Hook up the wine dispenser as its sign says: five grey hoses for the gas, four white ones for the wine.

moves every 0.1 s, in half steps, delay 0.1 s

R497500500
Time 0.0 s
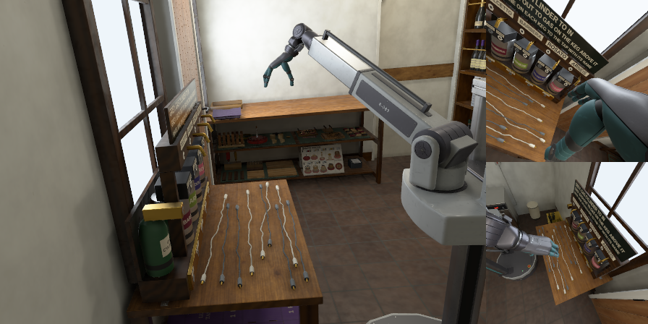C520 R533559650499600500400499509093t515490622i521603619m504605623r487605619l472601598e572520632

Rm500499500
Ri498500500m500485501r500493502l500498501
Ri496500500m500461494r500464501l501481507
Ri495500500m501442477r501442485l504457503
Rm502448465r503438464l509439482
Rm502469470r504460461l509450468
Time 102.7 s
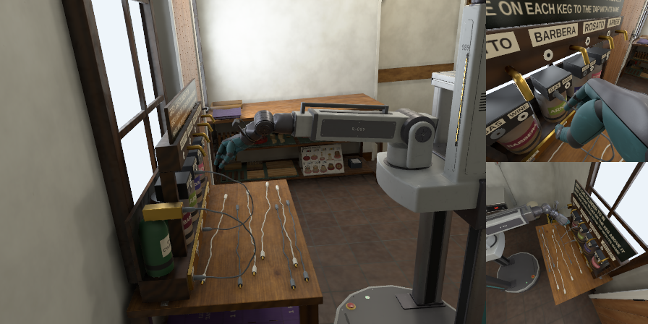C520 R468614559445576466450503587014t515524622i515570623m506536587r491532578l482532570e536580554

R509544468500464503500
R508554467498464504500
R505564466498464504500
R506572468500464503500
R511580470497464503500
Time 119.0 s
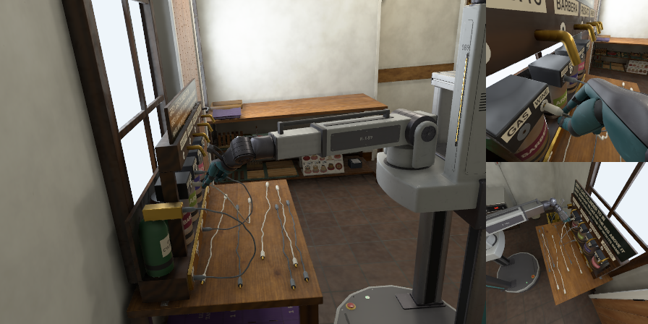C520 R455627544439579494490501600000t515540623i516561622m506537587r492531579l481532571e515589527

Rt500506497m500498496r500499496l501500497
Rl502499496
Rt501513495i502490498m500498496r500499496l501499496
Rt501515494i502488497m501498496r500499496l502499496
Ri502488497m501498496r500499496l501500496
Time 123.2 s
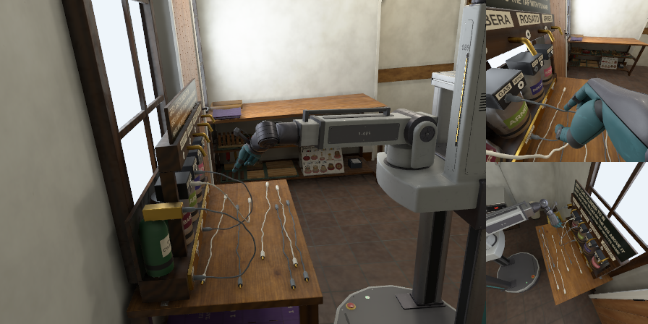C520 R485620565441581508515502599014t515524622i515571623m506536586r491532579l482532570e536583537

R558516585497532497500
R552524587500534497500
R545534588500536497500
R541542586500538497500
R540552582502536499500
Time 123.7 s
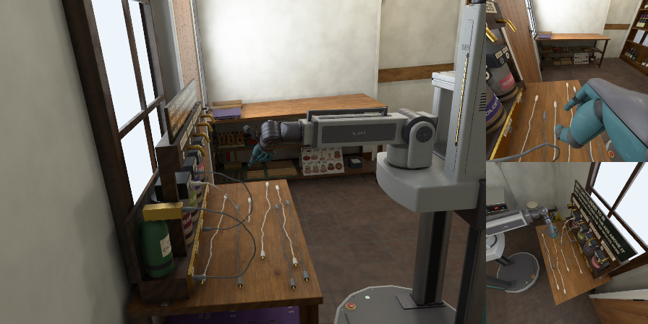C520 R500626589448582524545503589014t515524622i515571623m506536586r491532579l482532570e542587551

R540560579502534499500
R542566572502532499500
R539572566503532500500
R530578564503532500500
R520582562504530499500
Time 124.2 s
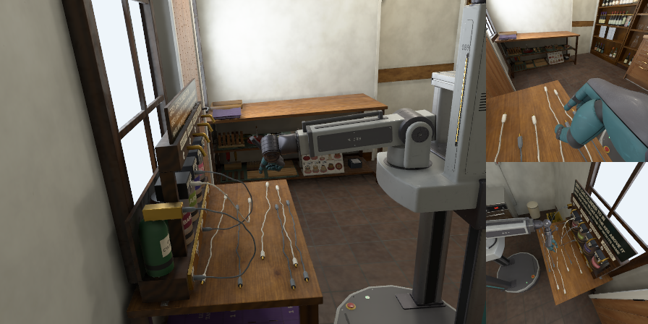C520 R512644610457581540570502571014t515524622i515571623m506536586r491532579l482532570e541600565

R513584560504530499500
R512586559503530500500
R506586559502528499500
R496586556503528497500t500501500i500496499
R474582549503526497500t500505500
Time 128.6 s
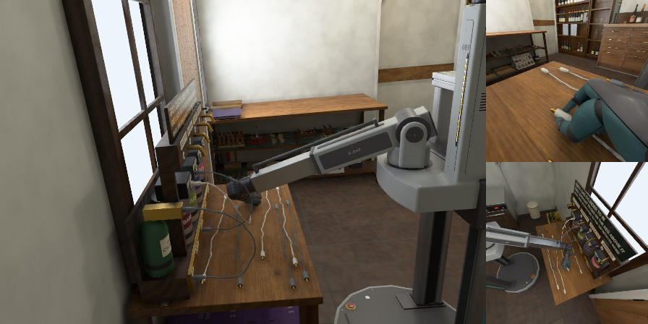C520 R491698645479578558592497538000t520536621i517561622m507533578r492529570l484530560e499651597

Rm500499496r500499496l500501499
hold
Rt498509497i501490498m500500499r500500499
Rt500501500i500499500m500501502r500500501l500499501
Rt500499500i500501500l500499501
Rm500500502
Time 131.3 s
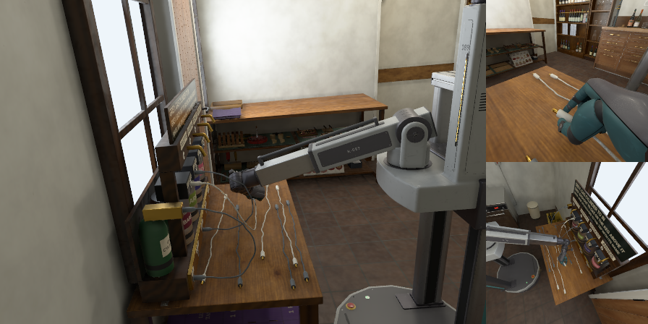C520 R496686634480582553592497539000t516535620i516564622m507532576r492528569l484531559e505639588

R499498498t500502500i500498499m500500497
Rt500501501i500499500m500501500r500501499l500500503
Rt500503500i500497500m500501502r500501501l500500504
Rt501505499i501495500
hold
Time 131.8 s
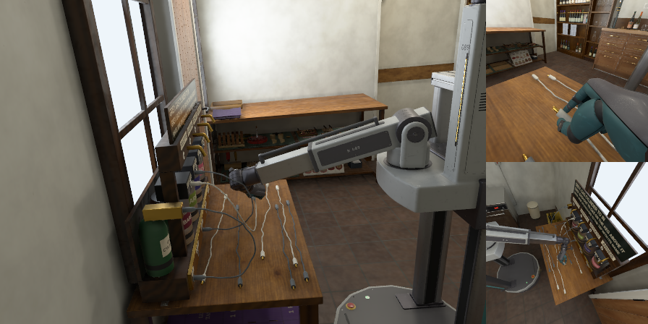C520 R496684632480583553592497540000t517535621i516564622m507533573r492529567l483531559e505637587

Rt500503499i500497499m500500501
R495510510m500500502r500501500l501500503
R488524523r500500501
R482534534m500501502
R479540542t500502500i500498500m500501502l500501503
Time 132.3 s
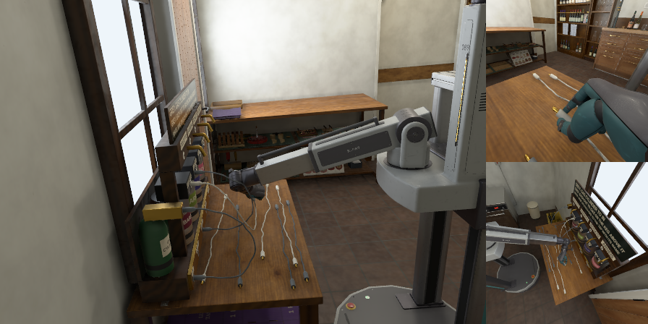C520 R495687635480583553592497539000t517535621i516563622m507533576r492530569l483531561e504639590

R483540539i500499500m500501503r499500501
R491534526t499501500l500500502
R498520513t500501500m500500501l500500501
R498508504i500499500m500500498r501500499l501500499
Rt501500499i500501500
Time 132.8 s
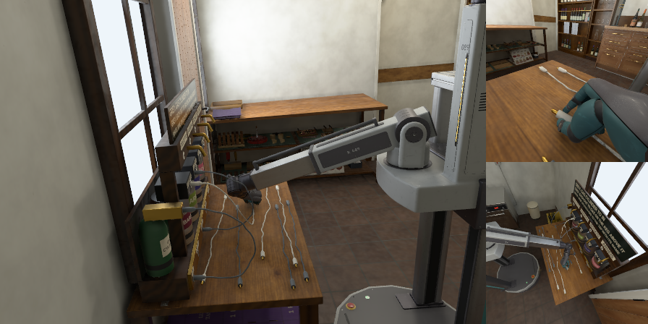C520 R492696643481583553592496539000t516535622i516563622m507534579r491529572l483531563e500648597

R500500500t501499499l501500499
Rt500499499i500502500r500500499
Rt500497500i500502500
Rt499493501i499506501m500501504r499500503l500500502
Rt499492501m500500506l499501506
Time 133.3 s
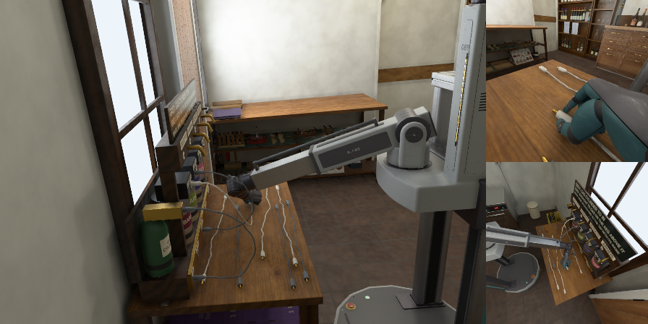C520 R492696643480583553592497540001t517533621i516565622m507534577r493530571l483531562e500648597

Rt499494501m500501506r499502504
Ri500501500m500501505r500501503l500501505
Rt499498500r500501503l500501504
Rm499501503
Rm499501502
Rr500500501
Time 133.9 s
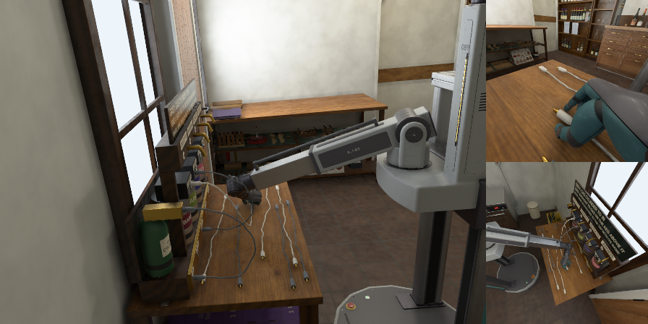C520 R492696643480583553592497540013t515525622i515570623m506536586r492531578l482532570e500648597

Rm500501501
hold
hold
R503504495
R505508490500502500500
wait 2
R500502500
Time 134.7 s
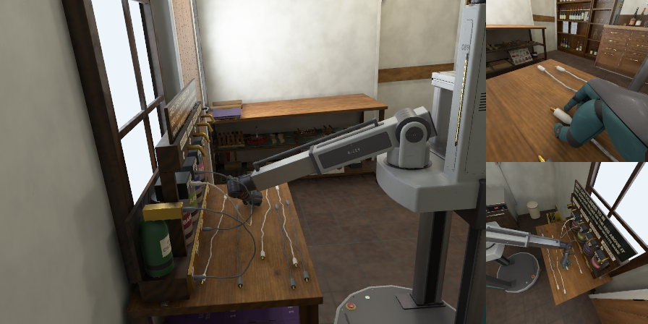C520 R493697642481583553592497539013t517525622i515570623m506537587r492531578l482532570e500648596

Rt497500500
Rt497501500i500498500
R500504500t497504500i500495499
R500506500t498504500
Ri501496499
R498508501499500498500t497505500i500501500
hold
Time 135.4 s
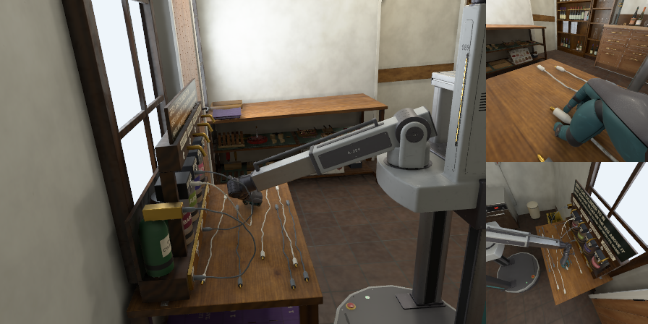C520 R493697641480583553592497539009t518527622i516564622m506537587r492531578l482532570e500648595

R500510503i499503501
Rt496505500
Ri500499500
R501510504t496506500i501496500
Rt496506499i501496499
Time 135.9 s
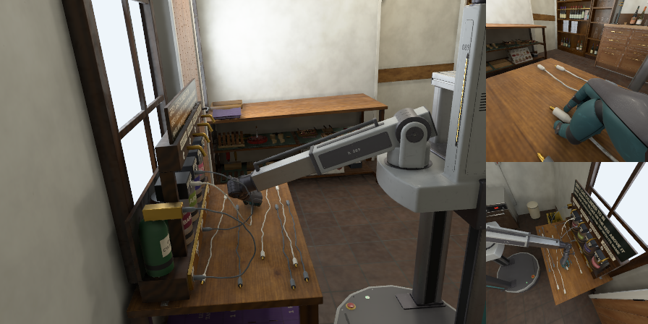C520 R492697641480583553592498539007t519529623i515566623m506537587r492531578l482532570e500648595

Ri500498500
Rt495506499i500499500
Ri499501500
Ri500498500
Rt495505500i501496500
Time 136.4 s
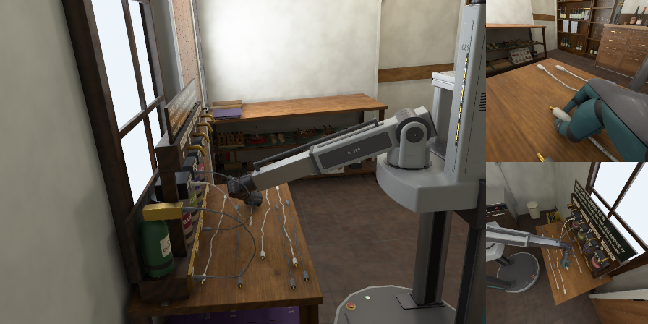C520 R492697641480583553592498539003t520533622i515564622m506537587r492531578l482532570e500649595

hold
Rt495502500i500499500
Rt496506498i501494499m500499499r500500499
Rt497512494i502486496m500498496r500499496l501500497
Rt497519492i503479494l502499496
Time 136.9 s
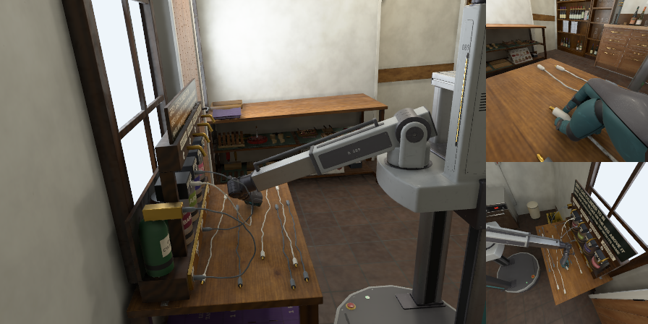C520 R493697641480583553592497539000t520535622i516562622m506536587r492531578l482532570e500649595

Rt497519492i503481494m500498496r500499496
R500506503m501498496r500499496l502499496
R500490503m501498496r500499496l501499496
R500470500m500499496r500499496l501499496
R507452483500496500500t500515494i501487496m500499496r500499496l501499496
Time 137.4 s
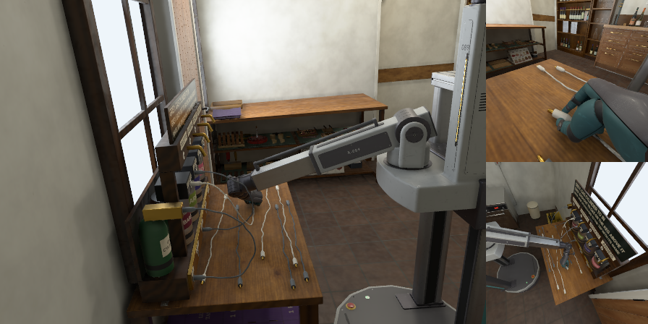C520 R493695642481583553592497539000t517535622i517560622m507533580r492529572l484531563e500648596

R515446460500492500500t503509497i500493498m500499496r500499496l501500497
R524462434500486500500m500499496r500499496
R530484413500482500500i501491498m500499496r500499496l500501498
R535494403502480499500m500499496r500500496
R535496400502478499500t502511496i502489497m500500497l500501499
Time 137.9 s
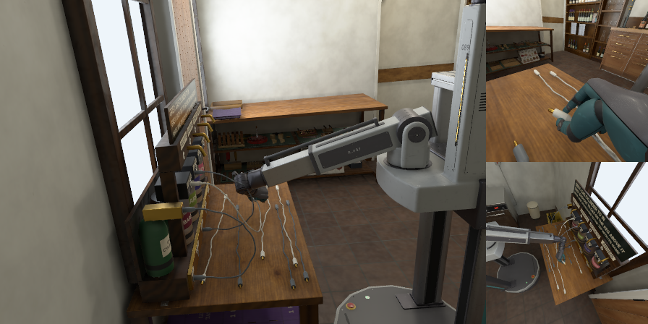C520 R499686625474583550587497550000t518535622i516561622m507532574r492528568l484530559e510638582

R532498400499478498500t502514495i502487497m500500497r500500497l500500499
R531496401497478500500t502516494i502486496m500501498
R528492401499474498500t502517493i502484495m500501498r499500497
R521490399499472498500t502519492i503482494
R514486400498468501500
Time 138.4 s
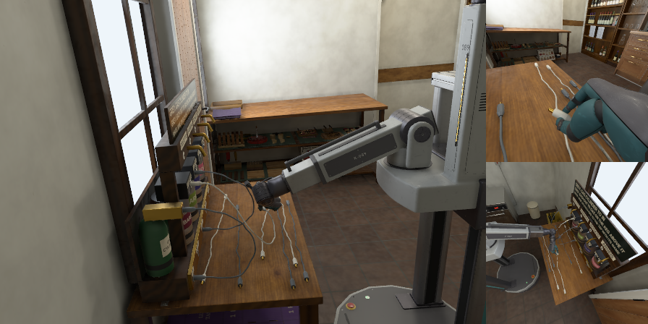C520 R508684596464583543573496568000t518535622i516560622m507532570r492528565l483531557e529636557

R511482403500466500500r500501498
R508474406497464497500t503519492
R505468411495464497500
R500460415493464495500
R493450419492466491500
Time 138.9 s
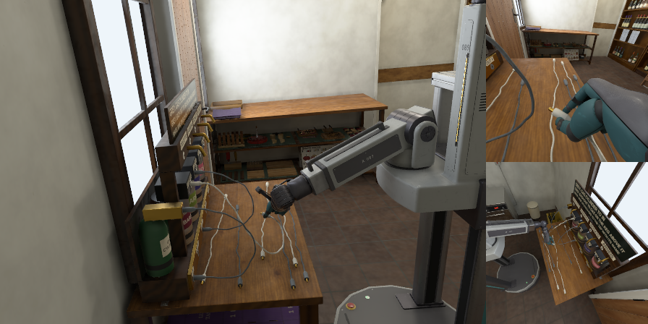C520 R510676570453584528547497588000t520535622i516560622m507533570r492529564l483531556e545629537

R484440427489468488500
R472428437488470486500
R464416462492474488500
R461406486495476491500
R461404507496478495500
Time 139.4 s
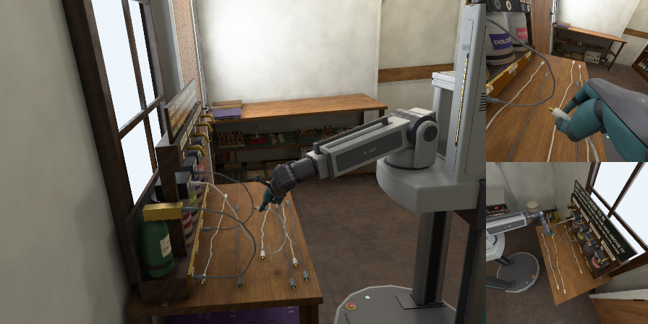C520 R505656552458590509521500598000t520535622i516560622m507533570r492529564l483531556e547610528

R460402521499482498500
R462404533498484501500
R465406539500484503500
R460408543501484504500
R450414541502486506500
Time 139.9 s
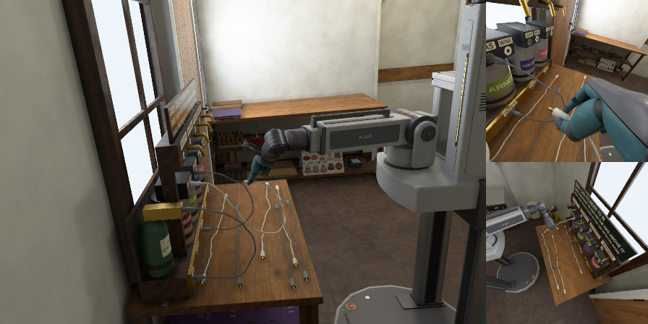C520 R495630559458591500503502600000t520535622i516560622m507533570r492529564l483531556e543588536

R441418539502488506500
R437420537501488504500
R434420537500488506500
R434422534500488506500
R436426530501490504500
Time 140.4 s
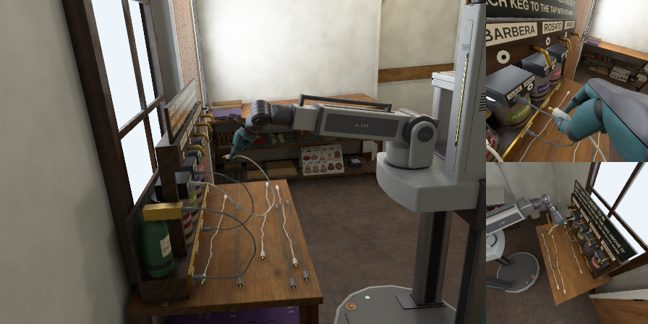C520 R478607568454589495491501600000t520535622i516560622m507533570r492529564l483531556e533570545

R437434528501490504500
R436454521501492504500
R440474513
R446488505
R454496503t501517493i502484495
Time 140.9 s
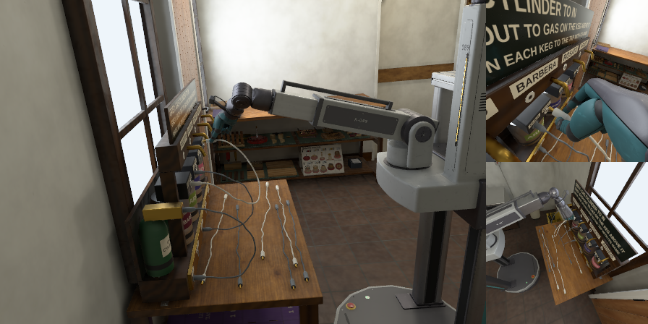C520 R461594573453588492484500599000t520535622i516560622m507533570r492529564l483531556e518558552

R473502502t501511496i501490498
R490502501t500508497i501493498
R498500501
hold
hold
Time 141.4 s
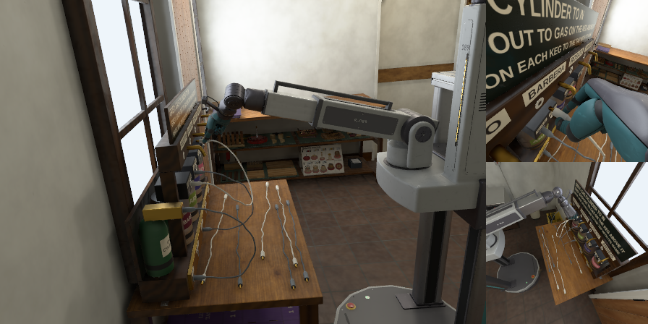C520 R456594573453588492485500599000t520535622i516561622m507533570r492529564l483531556e512557551

hold
hold
hold
hold
hold
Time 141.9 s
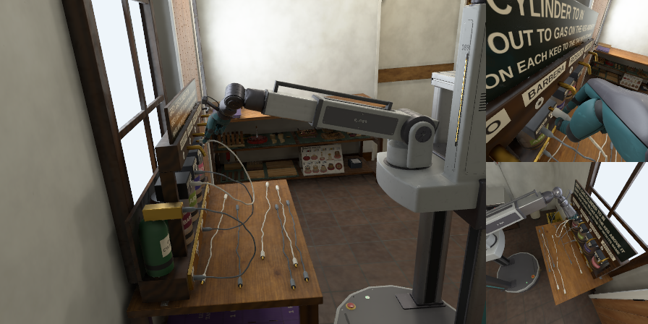C520 R456594573452588492484500599000t520535622i516561622m507533570r492529564l483531556e512557551

hold
hold
R490498501500494500500
R483496502500490500500
R480496504498490501500
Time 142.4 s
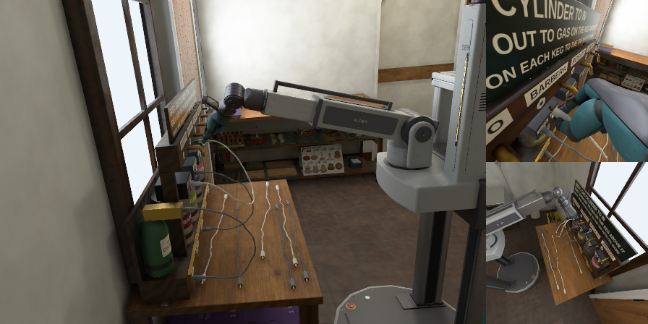C520 R455593573453588491482500598000t520535622i516561622m507533570r492529564l483531556e512557552

R481498503498490501500
R489498502
R497500500500498500500
R500500500
hold
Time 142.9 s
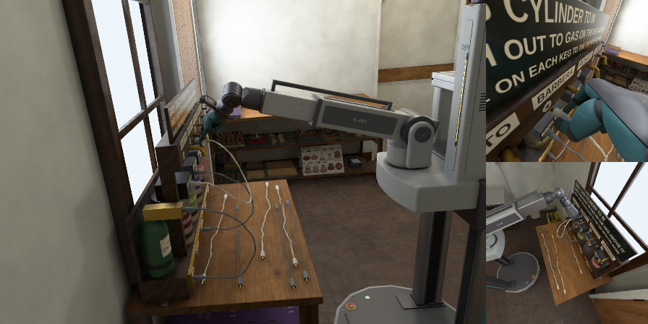C520 R452593573453587488476500597000t520535622i516561622m507533570r492529564l483531556e510557554

hold
R494500502
R489500502
R487500501
R490500501
hold
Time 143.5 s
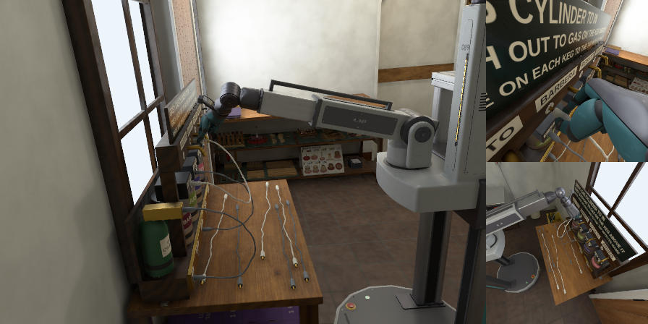C520 R451593573453587488476500597000t519535622i516561622m507533570r492529564l483531556e509557554

R496500501t501511497i501491498
Rt502513495i502489497
Rt502515494i502487496
Rt502516493i502485495
hold
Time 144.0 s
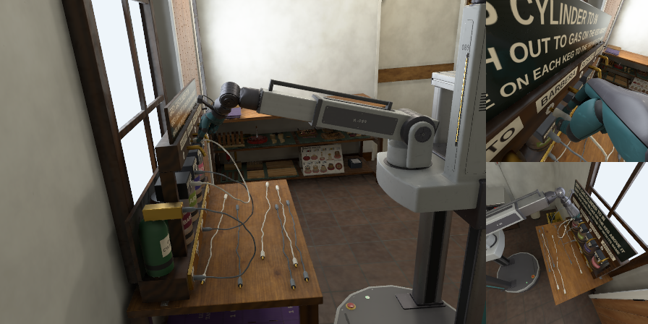C520 R450593573453587488476500597000t519535622i516561622m507533570r492529564l483531556e508557554

Rt503517493i503483495
Rt504527487i505473490m500500501l501500501
R496498498t505531483i507467486
Rt504532482i507467485
Rt504534481i507467484m500500499
hold
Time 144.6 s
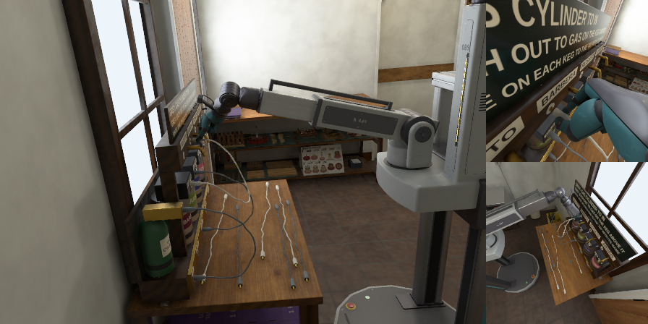C520 R450592573453587488476500597000t521536622i516559622m507533571r492529564l483531556e508556554

hold
R493502501
R489502499
R485502498
R480504496
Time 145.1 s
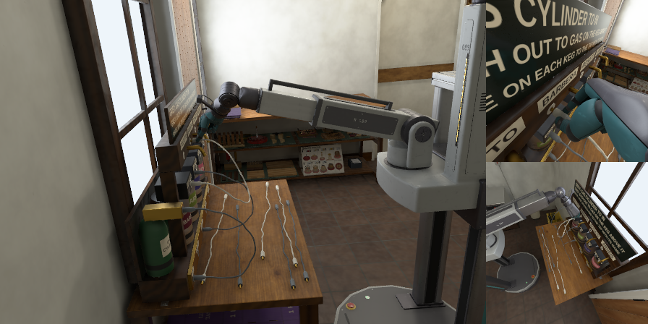C520 R450592573453587488476500597000t521536622i516559622m507533570r492529564l483531556e507556554

R478504496
R479504494
R475506490t500534481i507466483
R471506488
R472506490
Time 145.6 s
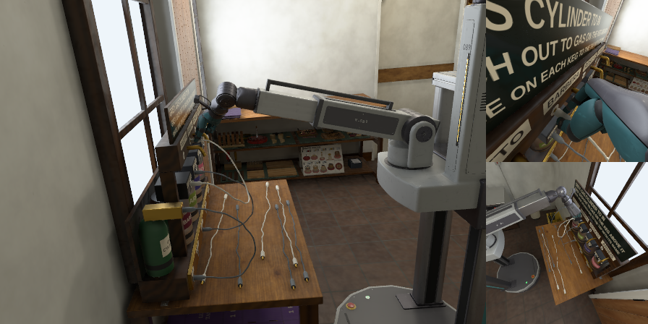C520 R448592572453587488477500597000t517537621i516561622m507533570r492529564l483531556e505556553

hold
hold
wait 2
R488508495t504523489i505473490
R493506498500498500500t501507497i501492498r500500499l500500501
R497506500500500500500t500499500i500501500r500500501l501500500
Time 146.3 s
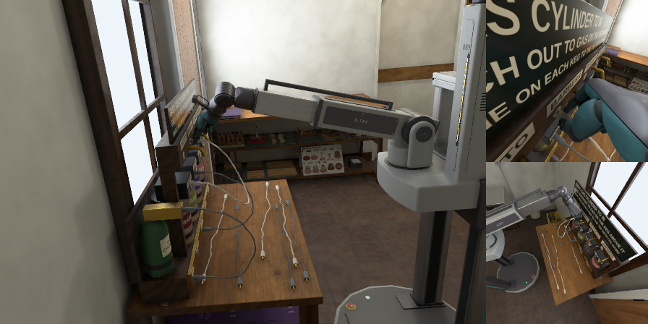C520 R447592572453587489477500597000t513537621i516562622m507533570r492529564l483531556e503556552

R500504503r499500500l501500500
Rt500499500r500500499l501500500
R504502502498500501500t500499500i500499500r500500499l499500500
R517504501497506508500t500497500i500502501l499500500
R528508499498514515500t500490500i499507500m500500503r500500503l500500502
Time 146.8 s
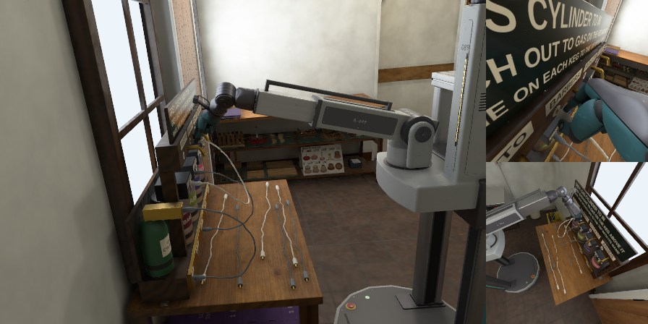C520 R447592572451587489478501598000t514535621i515565623m507533570r492529565l483531556e505556552

R534508499497516518500t501487500i499511500m500501510r499501506l500500508
R531508499497516518500t501491500i499507500m500501507l501500509
R518506500499510511500t501496501i500502500m499502510l500501509
Rm499502507r500502505
R498500501i501498500m500502507r500502504
